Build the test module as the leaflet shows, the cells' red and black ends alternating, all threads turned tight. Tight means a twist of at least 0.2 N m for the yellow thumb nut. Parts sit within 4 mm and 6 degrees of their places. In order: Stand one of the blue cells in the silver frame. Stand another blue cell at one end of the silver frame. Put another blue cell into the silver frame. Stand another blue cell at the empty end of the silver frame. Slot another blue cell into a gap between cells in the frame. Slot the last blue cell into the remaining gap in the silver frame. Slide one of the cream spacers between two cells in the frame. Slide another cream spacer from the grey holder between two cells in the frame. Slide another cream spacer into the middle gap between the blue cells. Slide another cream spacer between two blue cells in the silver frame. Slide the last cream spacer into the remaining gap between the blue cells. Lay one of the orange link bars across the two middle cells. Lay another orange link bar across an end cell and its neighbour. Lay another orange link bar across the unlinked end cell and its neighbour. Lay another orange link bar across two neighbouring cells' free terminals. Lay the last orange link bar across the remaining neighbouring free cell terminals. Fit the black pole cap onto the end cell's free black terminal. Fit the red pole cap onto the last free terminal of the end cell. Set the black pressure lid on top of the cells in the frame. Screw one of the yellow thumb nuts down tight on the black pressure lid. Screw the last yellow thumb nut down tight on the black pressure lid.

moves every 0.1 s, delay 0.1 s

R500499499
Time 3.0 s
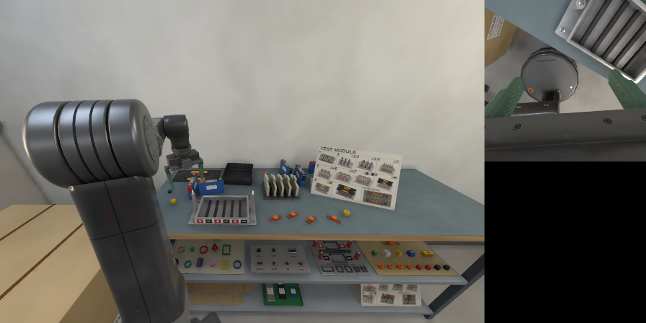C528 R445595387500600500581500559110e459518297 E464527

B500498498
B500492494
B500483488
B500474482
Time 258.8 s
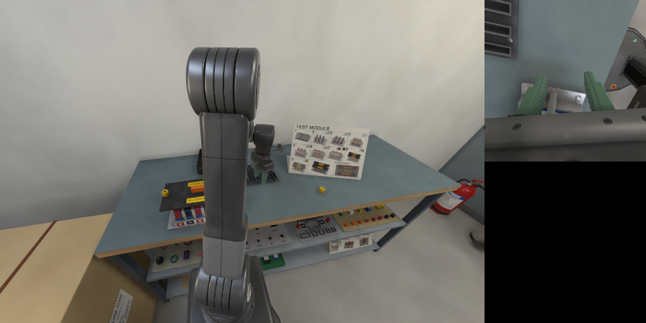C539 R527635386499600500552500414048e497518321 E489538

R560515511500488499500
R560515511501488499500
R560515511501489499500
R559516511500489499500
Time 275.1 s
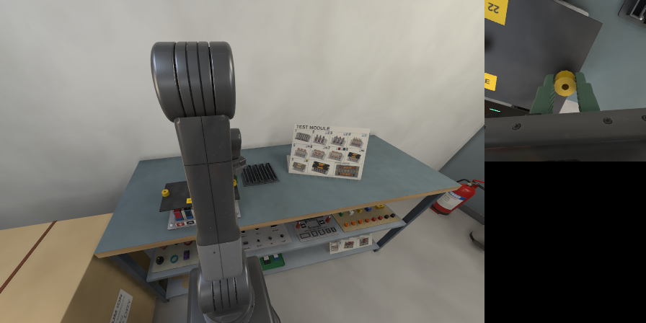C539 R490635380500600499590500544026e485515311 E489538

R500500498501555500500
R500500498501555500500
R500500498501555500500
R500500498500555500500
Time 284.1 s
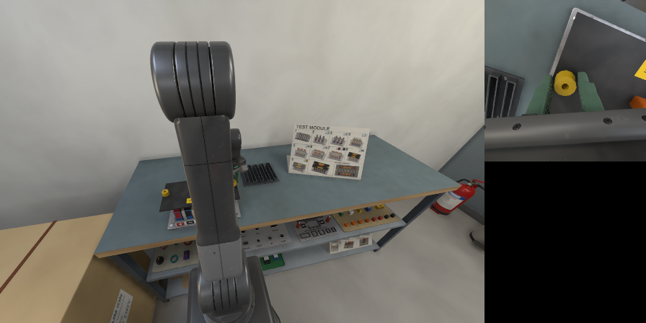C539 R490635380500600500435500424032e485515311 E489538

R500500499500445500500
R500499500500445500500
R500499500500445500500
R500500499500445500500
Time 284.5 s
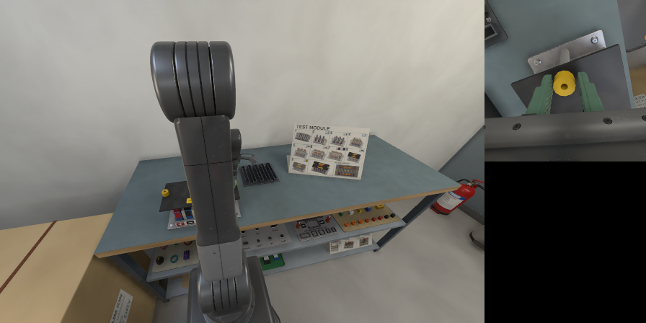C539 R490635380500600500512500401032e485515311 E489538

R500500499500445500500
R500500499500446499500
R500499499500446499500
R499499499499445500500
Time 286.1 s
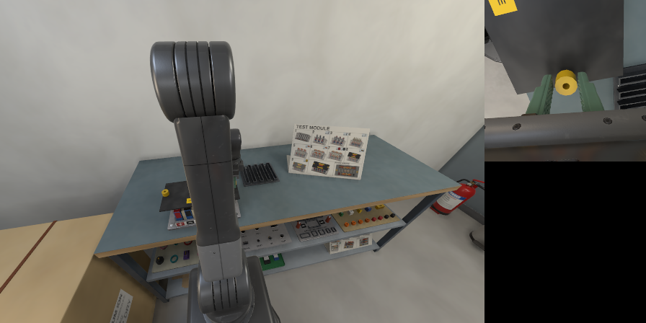C539 R490635380501600500471500596032e485515311 E489538

R500500499500445500500
R500500499500445500486
R500499500500445500500
R500499500500449500500
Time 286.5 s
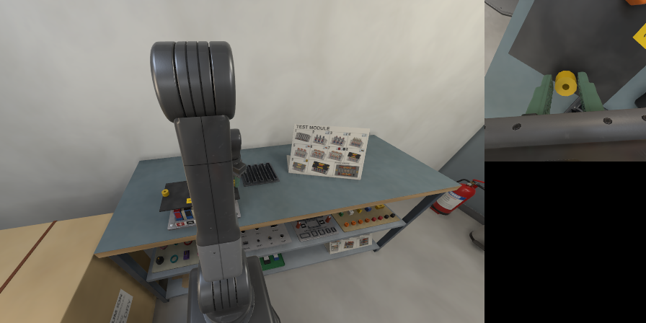C539 R490636380500600500410500544032e485515311 E489538

R500500499500468500500
R500500499500492500500
R500500499500521500500
R500500499500544500491
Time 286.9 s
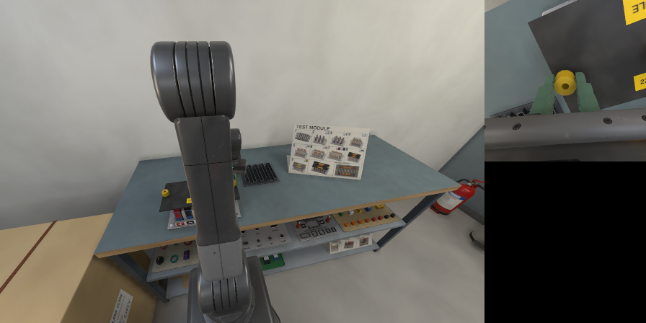C539 R490635380500600500401500513026e485515311 E489538

R500500499500553500500
R500500499500555500500
R500500499500555500500
R500500499500555500500
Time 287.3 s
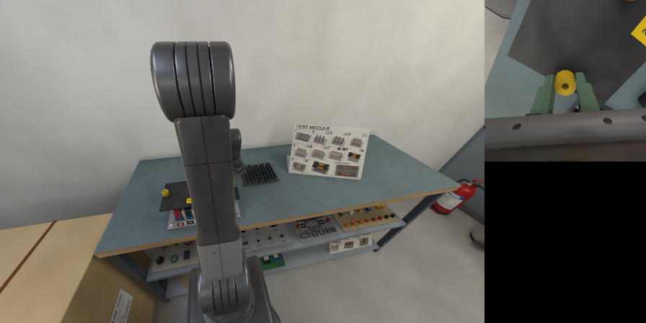C539 R490635380500600500439500580026e485515311 E489538

R500500499500555500500
R500500499500555500500
R501500499501555500500
R501500498501555500500
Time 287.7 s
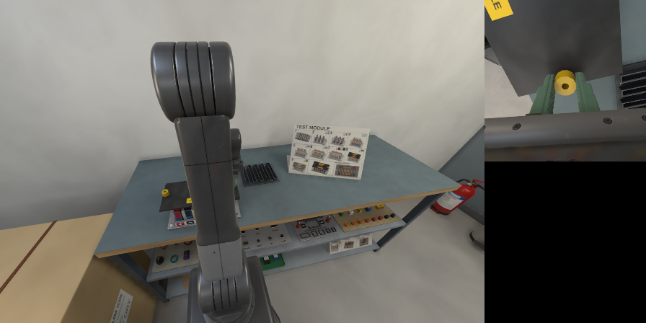C539 R490635380500600500517500598026e485515312 E489538

R501500498501555500500
R500500498501555500500
R500500498501555500500
R500500498501555500500
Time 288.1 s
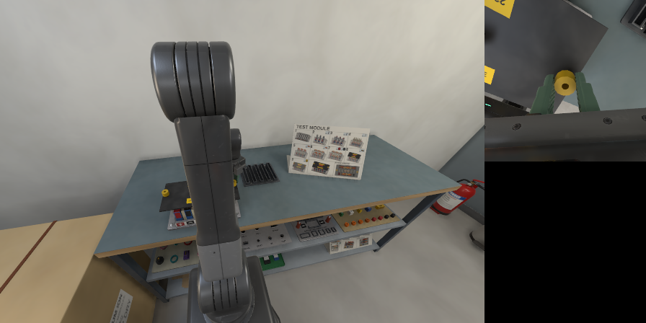C539 R490636380500600500584500554026e485515311 E489538

R500500498501555500500
R500500498501555500500
R500500498500555500500
R500500498500555500500
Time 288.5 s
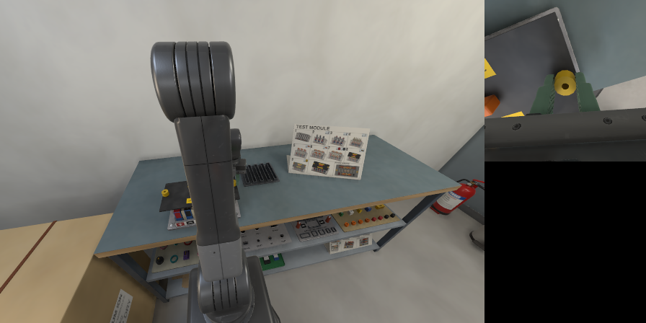C539 R490636380500600500597500474026e485515311 E489538

R500500498500555500500
R500500498500555500500
R500500498500555500500
R500500498500555500500
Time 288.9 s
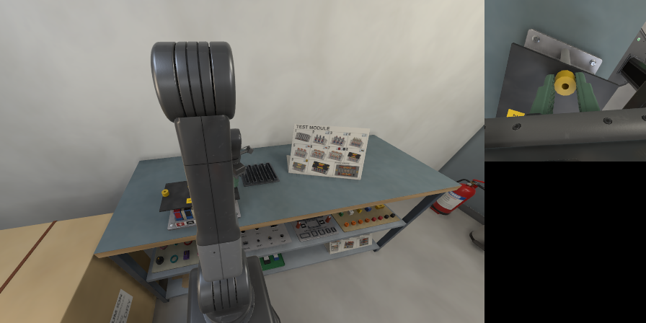C539 R490636380500600500547500412025e485515312 E489538

R500500498500555500500
R500500498500555500500
R500500498500555500500
R500500499501555500510
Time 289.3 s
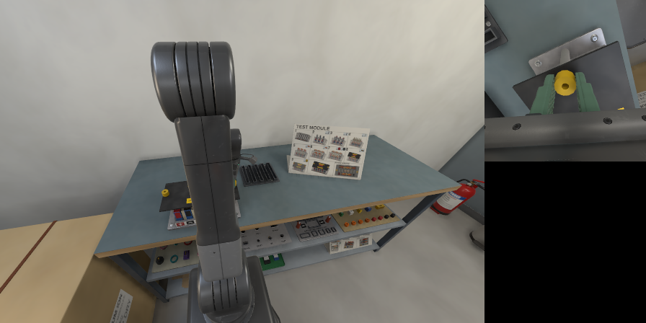C539 R490636380500600500466500406025e485515312 E489538

R500500499501555500507
R500500499500551500500
R500500499500532500500
hold
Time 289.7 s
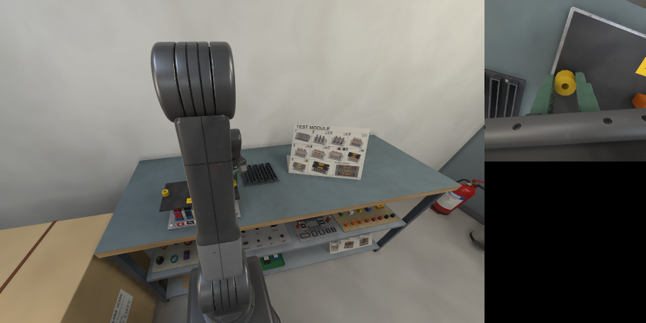C539 R490636380500600500411500455033e485515312 E489538

R500500499501502500500
hold
hold
hold
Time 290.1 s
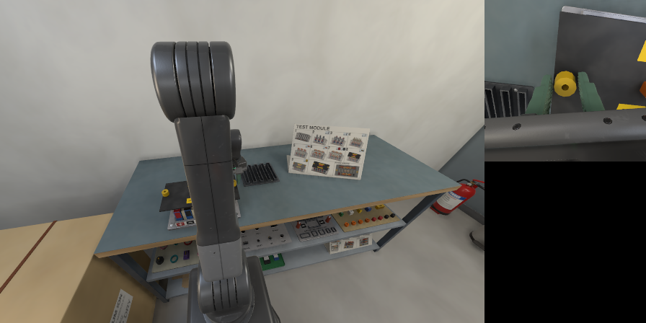C539 R490636380500600500409500459032e485515312 E489538

R500500500500477500500
R500500500499454499500
R500499499499446499500
R500499499500446500500
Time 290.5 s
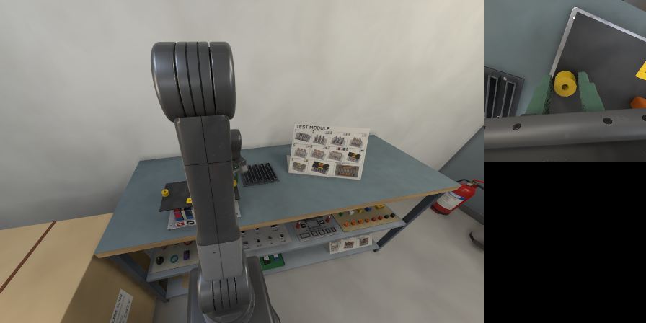C539 R490636380501600500435500424032e485515312 E489538

R500499499500446500500
R500500499500446500500
R500500500500446500500
R500500500500446500500
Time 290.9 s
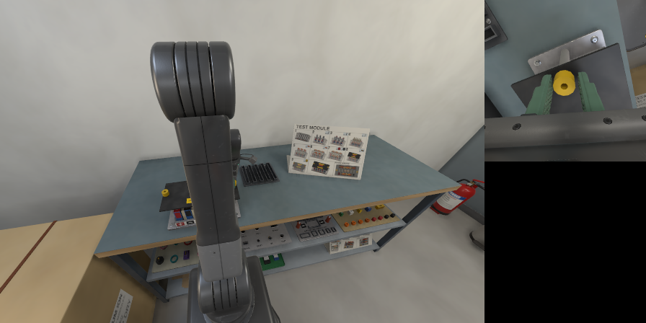C539 R490636380501600500510500401032e485515312 E489538

R500499499499446500500
R500499499499445500500
R500500500500445500500
R500500499500446500500
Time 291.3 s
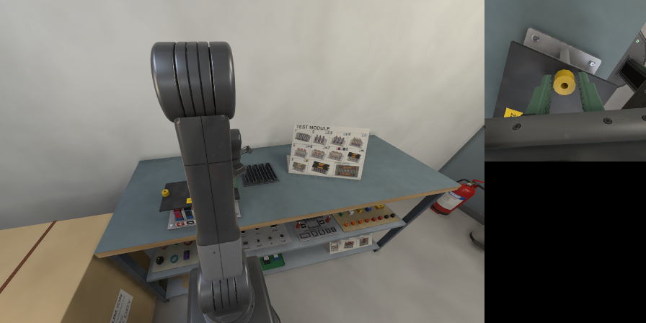C539 R490636380500600500580500440032e485515312 E489538

R500500499500446500500
R500499499500446500500
R500499499500446500500
R500500499500446499500
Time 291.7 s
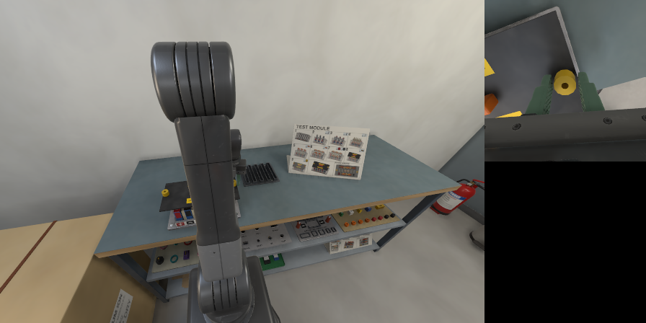C539 R490636380500600500599500517032e485515312 E489538

R500500500500445499500
R500500500500445500500
R500499499500446500500
R500499499500446500500
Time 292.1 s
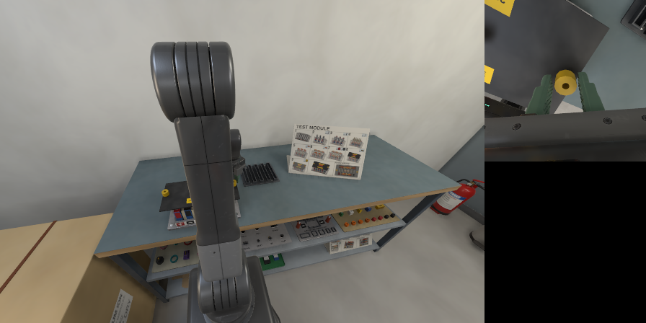C539 R490636380500600500555500584032e485515312 E489538

R500500499500446500500
R500500500500446499500
R500500500500446499500
R500499499500446500500
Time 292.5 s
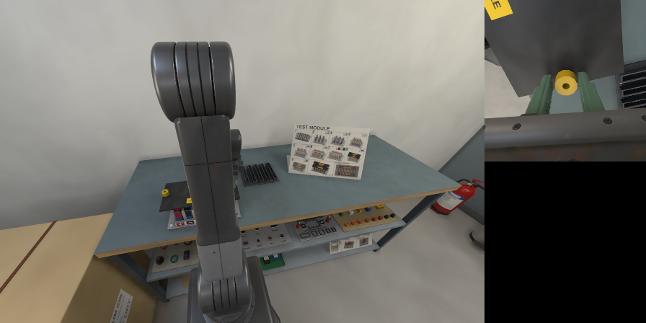C539 R490636380501600500477500597032e485515312 E489538

R500499499499445500500
R500499499500445500483
R500500500500446500500
R500500499500450500500
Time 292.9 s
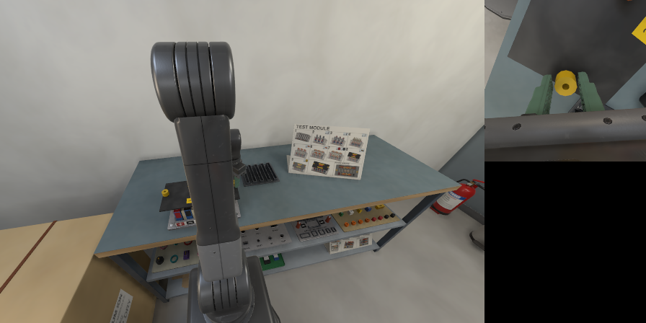C539 R490636380500600500413500549032e485515312 E489538

R500500499500468500500
R500500499500492500500
R500500499500520500500
R500500499500539500500
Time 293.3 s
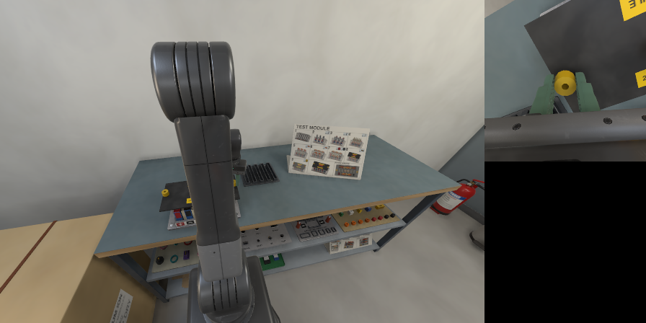C539 R490636380500600500402500519026e485515312 E489538

R500500499500536500500
R500500499500524500500
R500500499500518500500
R500500499500517500500
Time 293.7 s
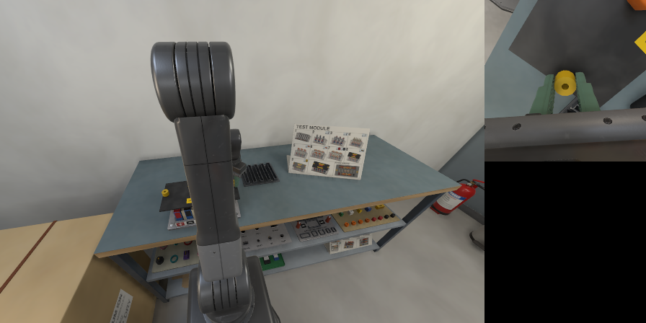C539 R490636380500600500421500561026e485515312 E489538

R500500499500517500500
R500500499500520500500
R500500499500532500500
R500500499500544500500
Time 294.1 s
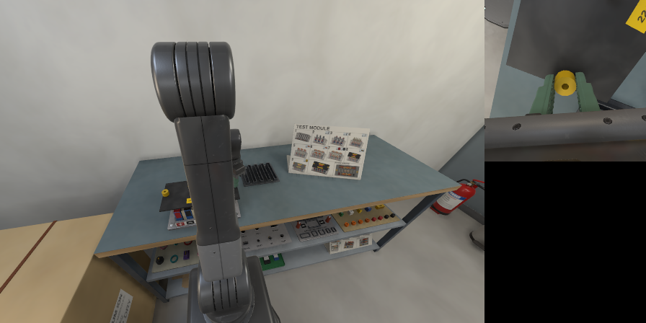C539 R490636380500600500443500582026e485515312 E489538

R501500499501550500500
R501500499501552500500
R501500499500552500500
R501500498500552500500
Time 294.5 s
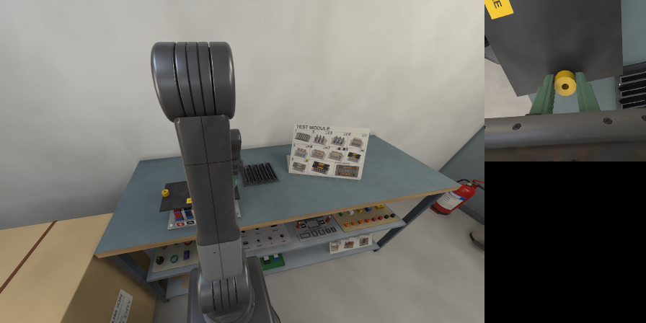C539 R490636380500600500515500599026e485515312 E489538

R500500498501552500500
R500500498501552500500
R500500498501552500500
R500500498500552500500
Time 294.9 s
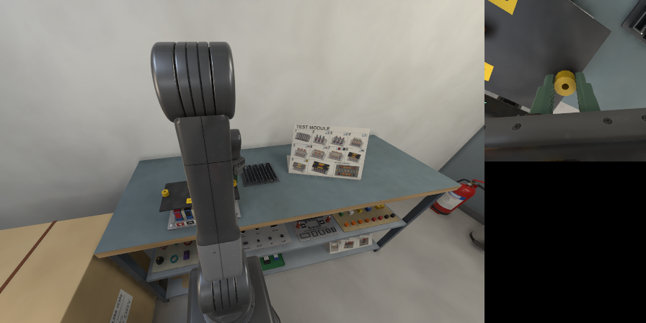C539 R490636380500600500580500560026e485515312 E489538

R500500498500552500500
R500500498500552500500
R500500498501552500500
R500500498501552500500
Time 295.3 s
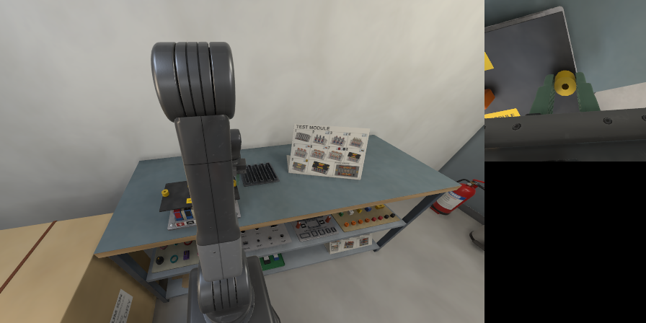C539 R490636380500600500599500486026e485515312 E489538

R500500498500551500500
R500500498500551500500
R500500498500552500500
R500500498500552500500
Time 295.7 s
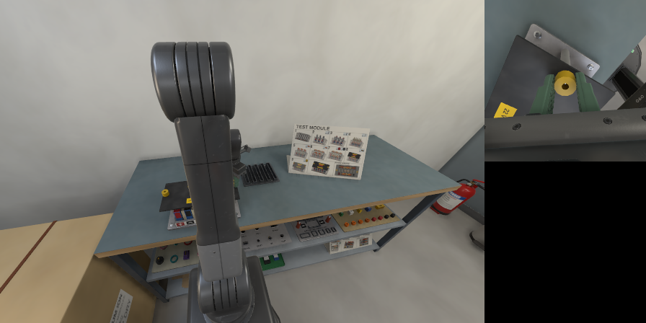C539 R490636380501600500561500421026e485515312 E489538

R500500498500552500500
R500500498501552500500
R500500498501552500500
R500500499500552500500
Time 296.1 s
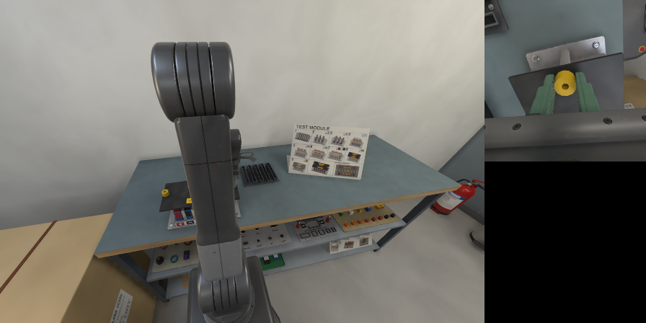C539 R490636380501600500487500401026e485515312 E489538

R500500499500553500500
R500500498501550500500
R500500498501532500500
hold
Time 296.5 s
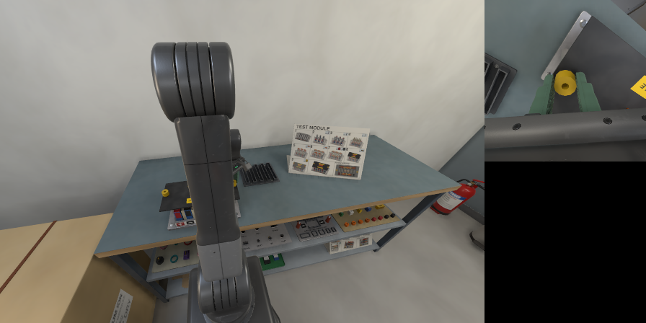C539 R490636380501600500426500433027e485515312 E489538

R500500499500503500500
hold
R500500499500503500500
R500500499500515500500
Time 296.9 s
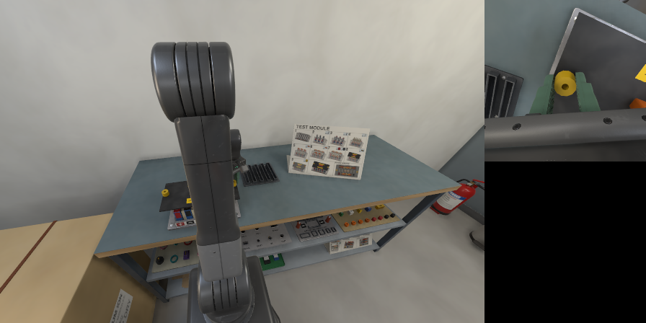C539 R490636380501600500422500437026e485515312 E489538

R500500499500525500500
R500500499501519500500
R499500500501508500500
hold
